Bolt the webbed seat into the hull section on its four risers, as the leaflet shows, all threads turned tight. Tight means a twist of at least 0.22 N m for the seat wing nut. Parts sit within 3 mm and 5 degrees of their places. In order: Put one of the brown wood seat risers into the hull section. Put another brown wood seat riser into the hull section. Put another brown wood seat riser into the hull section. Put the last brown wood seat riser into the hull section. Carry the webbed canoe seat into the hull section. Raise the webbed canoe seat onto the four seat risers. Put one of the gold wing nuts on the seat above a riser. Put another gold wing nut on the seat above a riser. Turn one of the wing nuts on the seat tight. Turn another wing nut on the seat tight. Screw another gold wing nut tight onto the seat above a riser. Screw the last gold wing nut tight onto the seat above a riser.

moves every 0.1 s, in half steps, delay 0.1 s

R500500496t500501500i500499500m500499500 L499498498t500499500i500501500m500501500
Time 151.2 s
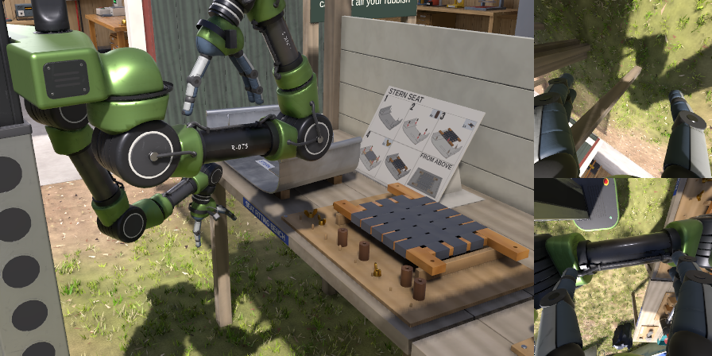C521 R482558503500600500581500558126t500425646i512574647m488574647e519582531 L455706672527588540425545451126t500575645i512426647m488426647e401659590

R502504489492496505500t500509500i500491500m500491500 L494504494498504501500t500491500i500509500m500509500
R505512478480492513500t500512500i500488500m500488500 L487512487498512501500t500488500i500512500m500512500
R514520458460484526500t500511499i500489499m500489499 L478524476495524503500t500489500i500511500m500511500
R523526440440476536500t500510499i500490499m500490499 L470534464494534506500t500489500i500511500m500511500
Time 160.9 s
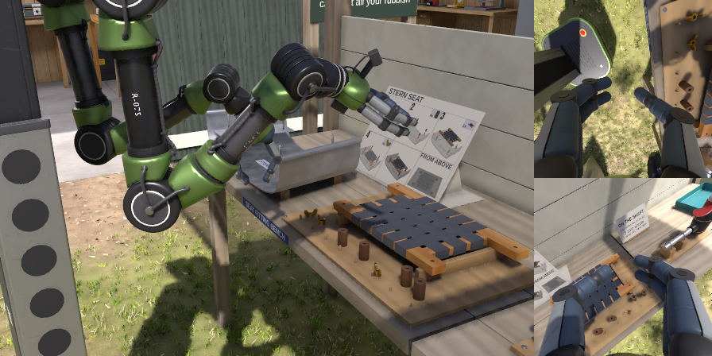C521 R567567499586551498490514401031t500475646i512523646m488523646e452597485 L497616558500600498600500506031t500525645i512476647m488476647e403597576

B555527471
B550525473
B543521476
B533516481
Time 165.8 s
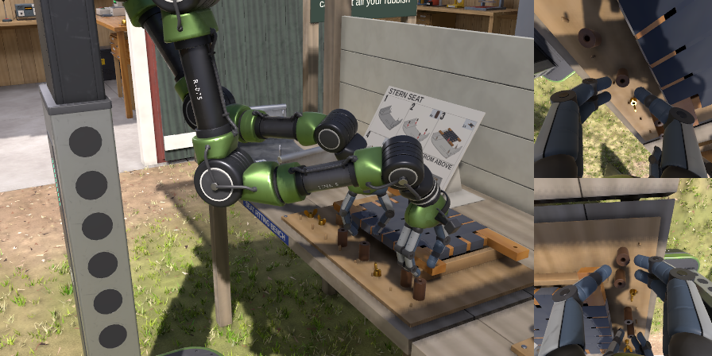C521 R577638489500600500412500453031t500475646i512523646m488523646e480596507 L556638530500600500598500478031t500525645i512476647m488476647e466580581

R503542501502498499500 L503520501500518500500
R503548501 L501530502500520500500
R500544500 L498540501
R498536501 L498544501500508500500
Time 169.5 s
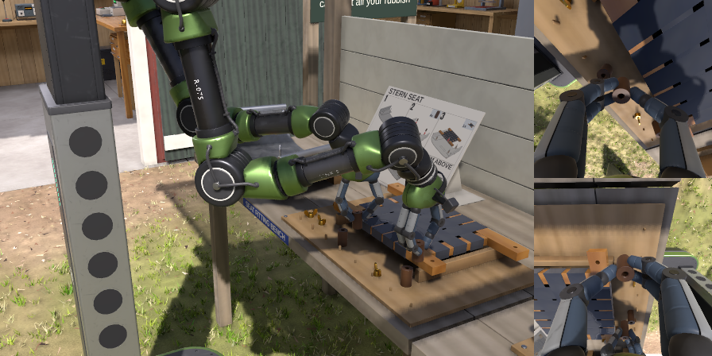C521 R577629498501600500414501449012t500485645i512514646m488515646e480596507 L554635547500600500598500480014t500516644i512486646m488485646e460586589

R479442627500476500500 L472448634501464502500
R477446628501476502500 L472448634501466502500
R479446630501476502500 L472448634501466502500
R479446630501474502500 L472448634501466502500
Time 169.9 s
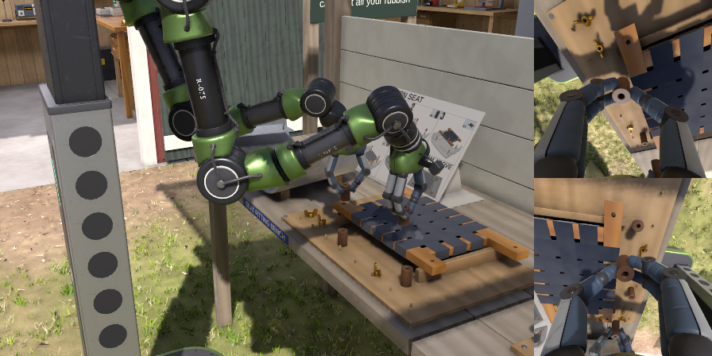C521 R574619519500600500422500438012t500485645i512514646m488515646e480596510 L549626569500600499600500500014t500516644i512486646m488485646e453590598

R479446630500474500500 L472448634503466501500
R477446631502474499500 L472448634502466499500
R477446631502476499500 L473448633502466499500
R478448633502476499500 L471448633500466500500
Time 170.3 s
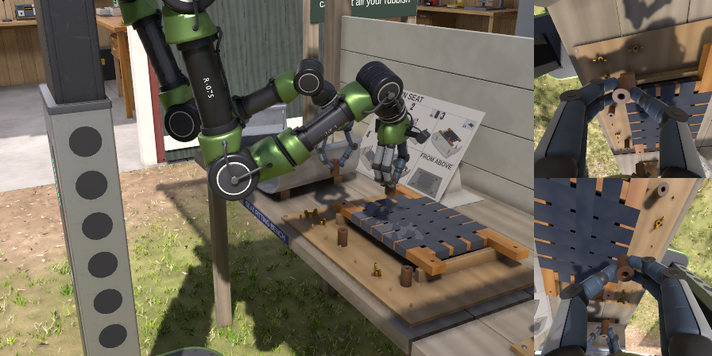C521 R570610541500600500432500427012t500485645i512514646m488515646e483596513 L545618592500600499598500519014t500516644i512486646m488485646e449593604

R478450633501476502500 L471448633501464502500
R479458634501476502500 L472450634501464502500
R477466635501476502500 L472454634501466502500
R478474637502474499500 L471464637501466502500
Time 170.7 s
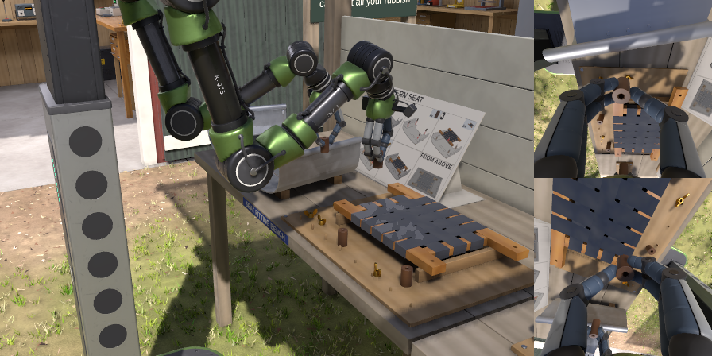C521 R567603563500600500443500418012t500485645i512514646m488515646e489594520 L540609614500600499592500539014t500516644i512486646m488485646e447593609

R477482638502474499500 L469476638503466501500
R477488638502474499500 L471488640503466501500
R477494638500476500500 L472496641502466499500
R477496638501476502500 L472500641500466500500
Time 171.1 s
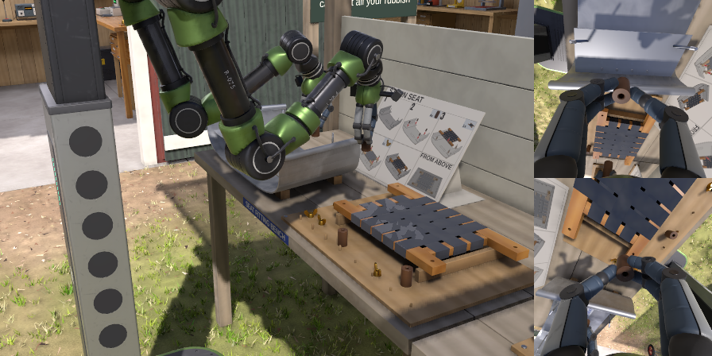C521 R564600586500600500455500411012t500485645i512514646m488515646e495591529 L536606637500600499583501556014t500516644i512486646m488485646e447593614

R477500638503476501500 L472504641500466500500
R477502638503476501500 L469504641503466501500
R477506638502474499500 L469504641503466501500
R477508638502474499500 L469504641503466501500
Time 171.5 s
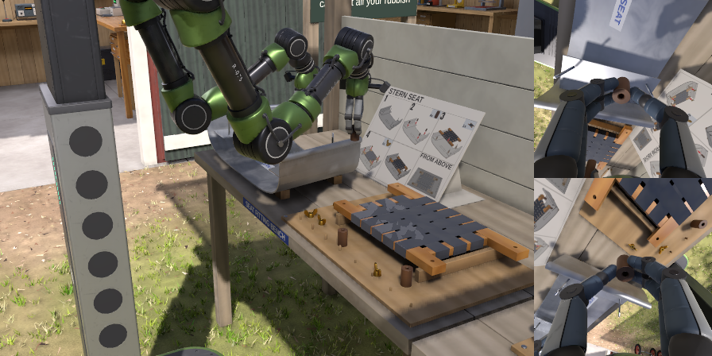C521 R560601609500600500468500405012t500485645i512514646m488515646e499587539 L531606661500600499570501571014t500516644i512486646m488485646e448592621

R477514638502474499500 L471504640502466499500
R477518635502476499500 L472504641502466499500
R477522635502476499500 L471504640502466499500
R479524630502476499500 L471504640502466499500
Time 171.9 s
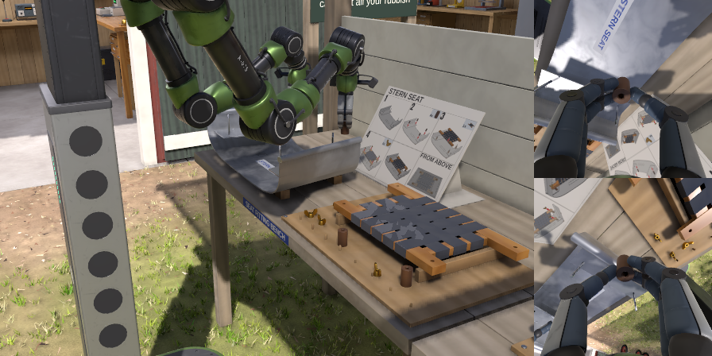C521 R557603633500600499482499402012t500485645i512514646m488515646e502580552 L526607685500600499555501584014t500516644i512486646m488485646e450591628

R479524623503478501500 L471504640500466500500
R482522606503480501500 L471504640501466502500
R484518591503482501500 L472502639503466501500
R489514569502486499500 L472502634503466501500
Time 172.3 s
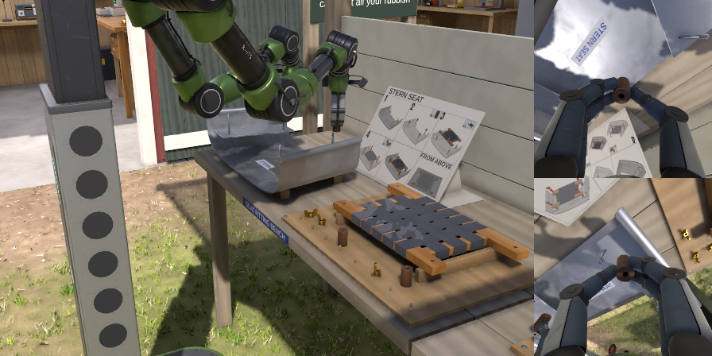C521 R553607653500600500495500400012t500485645i512514646m488515646e504571564 L522609709500600499537501593014t500516644i512486646m488485646e454586639

R492510550502490499500m500488495 L474502626502468499500
R495506529 L476500610502472499500
L478500595502476499500
L482500573503480501500
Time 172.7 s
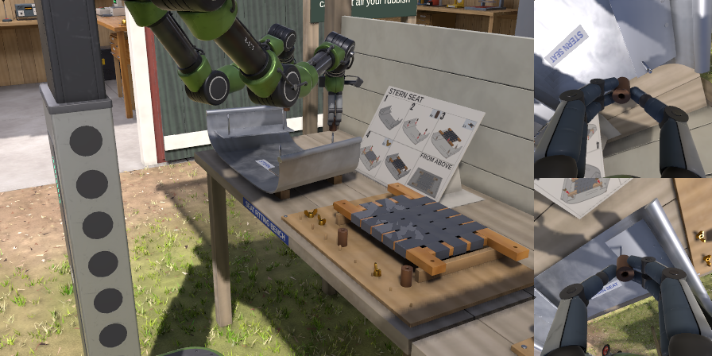C521 R552610662500600500501500400012t500485645i512514646m488515646e506564571 L517609729500600499520501598014t500516644i512486646m488485646e457580650

L487498554503486501500
L493498530
hold
hold
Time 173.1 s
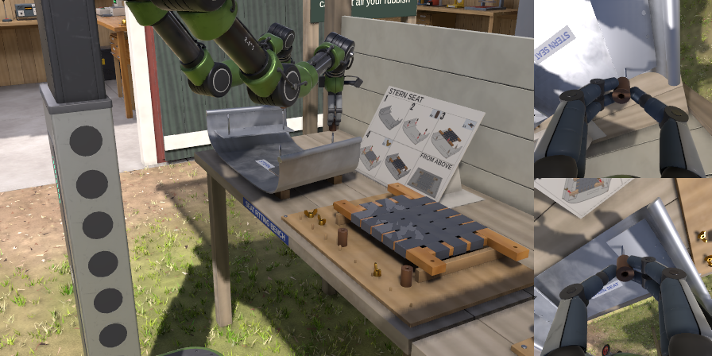C521 R552610662500600500501500400012t500485645i512514646m488515646e506564572 L515610738500600500513501599014t500516644i512486646m488485646e459576657

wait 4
R500498496
R498498494 L500496493
hold
hold
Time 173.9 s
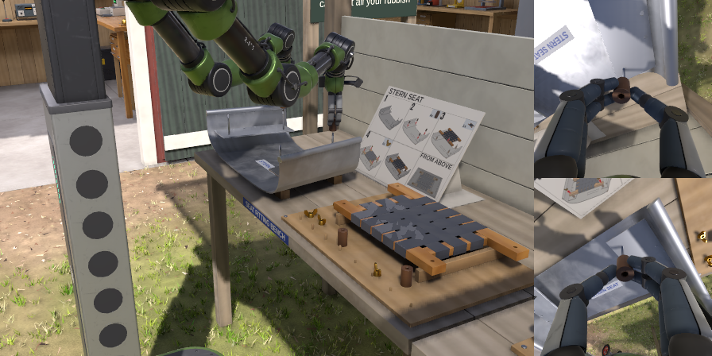C521 R552610662500600500501500400012t500485645i512514646m488515646e506564571 L515610739500600500513500599014t500516644i512486646m488485646e459575657

hold
hold
L499500498
R499504498 L498504501t500488496i500512496m500512496
R500508500 L497506502
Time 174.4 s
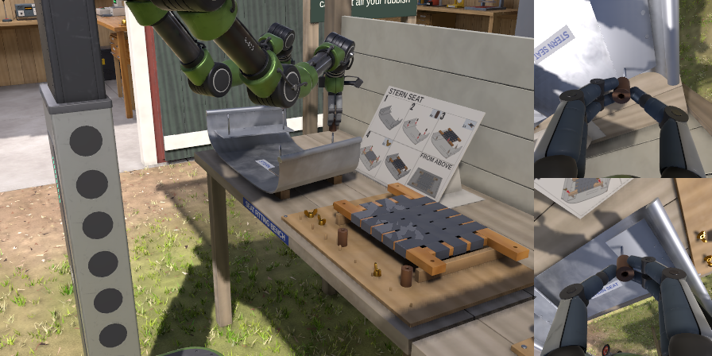C521 R552610662500600500501500400012t500485645i512514646m488515646e505564571 L516610738500600500513500599014t500516644i512486646m488485646e459576657

R498512501 L497510502
R498512501 L497510502
R497512499 L497512499
R499510498 L499512498
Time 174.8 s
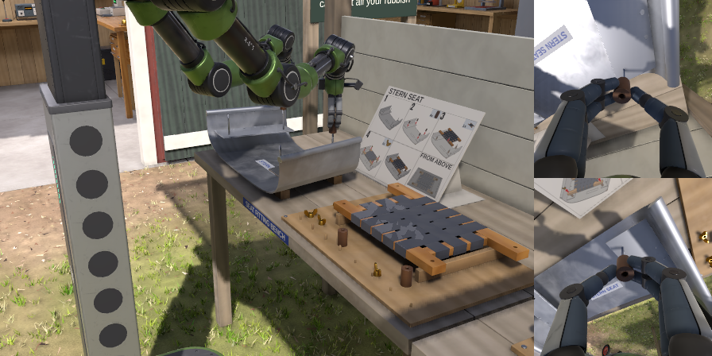C521 R552612662500600500501500400012t500485645i512514646m488515646e505564572 L515611739500600500513500599014t500517645i512486646m488486646e459576657

R498512497 L498512497
R500512496 L498512497
R500510496 L498508497
hold
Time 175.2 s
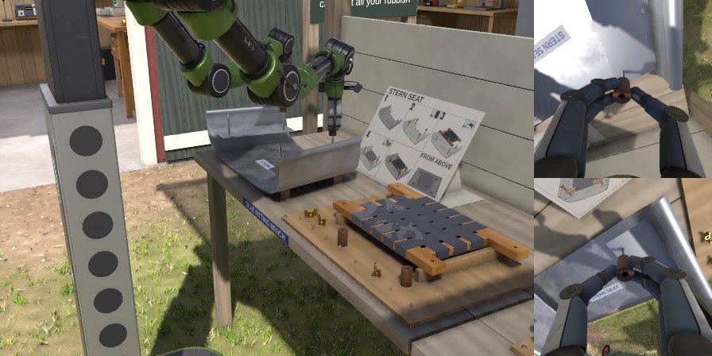C521 R552614663500600500501500400012t500485645i512514646m488515646e505564571 L515614739500600500513500599014t500517645i512486646m488486646e458576656

hold
R498498497t500512496i500488495
hold
hold
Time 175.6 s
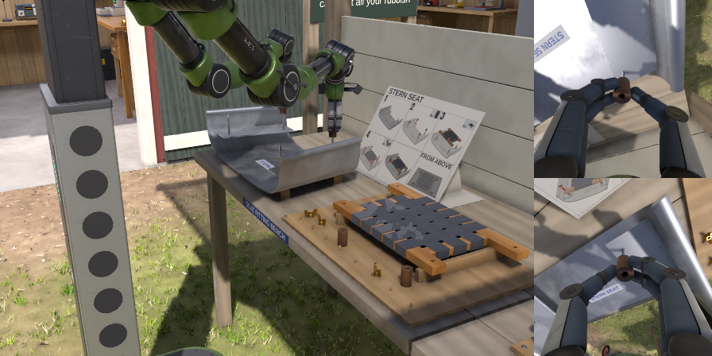C521 R552615663500600500501500400012t500485645i512514646m488515646e505564571 L515615739500600500513500599014t500517645i512486646m488486646e458576656

R498512497 L501510497
R498526497 L501526497
R498546497 L499546498
R498558497 L498558497
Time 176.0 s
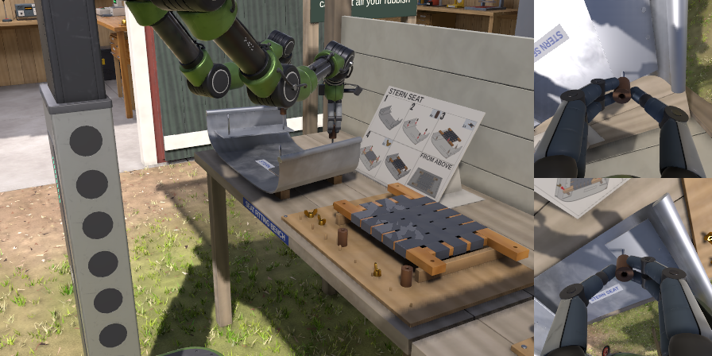C521 R552616663500600500501500400012t500484645i512514646m488514646e505564571 L515616739500600500513500599014t500517645i512486646m488486646e458576656

R498560497 L498560497
R498554497 L498554497
R498542497 L498542497
R500530496 L498530497
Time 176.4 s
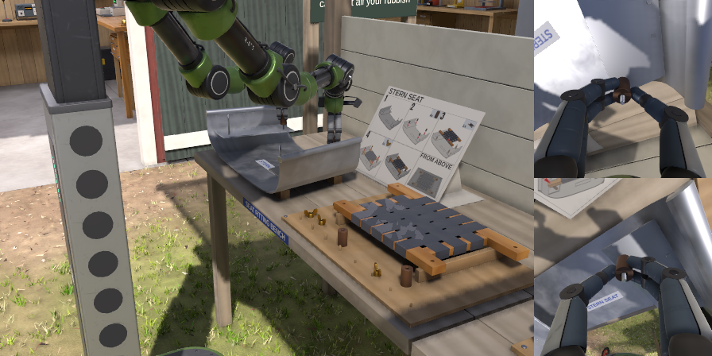C521 R552626663500600500501500400012t500484645i512513646m488514646e505564572 L515626739500600500513500599014t500517645i512486646m488486646e457577655

R500518496 L498516497
hold
hold
hold
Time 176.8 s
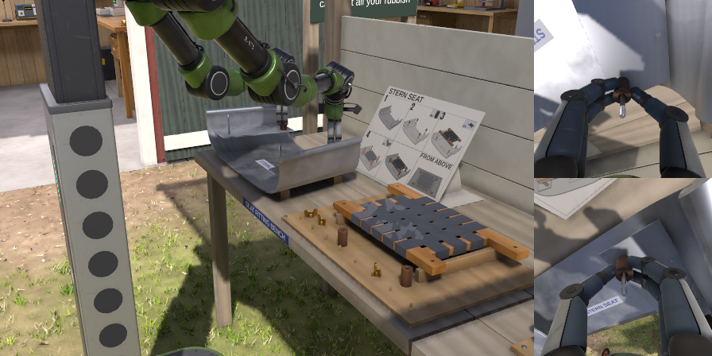C521 R552630663500600500501500400012t500484645i512513646m488514646e506563572 L515630739500600500513500599014t500517645i512487646m488486646e457577655

Rt500510496i500492497m500492497 Lt500490497i500508497m500508497
Rt500503499i500497499m500497499 Lt500496499i500503499m500503499
Rt500499500i500501500m500501500 Lt500501500i500499500m500499500
Rt500498500i500502500m500502500 Lt500502500i500498500m500498500
Rt500497500i500503500m500503500 Lt500503500i500497500m500497500
R498500497t500496500i500504500m500504500 Lt500504500i500496500m500496500
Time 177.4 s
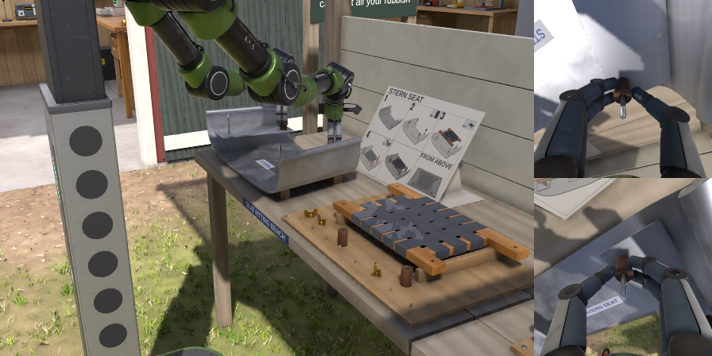C521 R552630663500600500501500400017t500482646i512515646m488516646e506563572 L515630739500600500513500599018t500520645i512485646m488484646e457577655

Rt500493500i500508500m500508500 Lt500506500i500491500m500492500
Rm500506501 Lt500503500i500493500
Ri500505501 Li500495500
Rt500499500
